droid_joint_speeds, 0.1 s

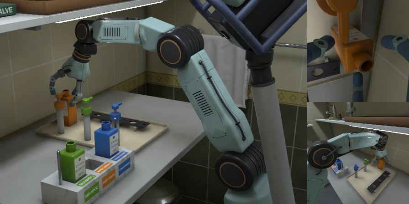R joints 41 13 72 17 61 14, 523 -342 963, 38 -17 -91, 48 -81 35, 75, tips 0 -45 146, 39 23 147, -39 23 147. Torso joints 21. Base. Camera 280 1101 1428, -4 -95 -32, -100 4 0

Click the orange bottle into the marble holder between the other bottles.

[-0.06, 0.44, -0.76, -0.20, 0.78, 0.25, 0.47, 0.000, 0.000, 0.000, 0.000, 0.000, 0.000, 0.000, 0.000, 0.000, 0.000, 0.000, 0.000, 0.00]
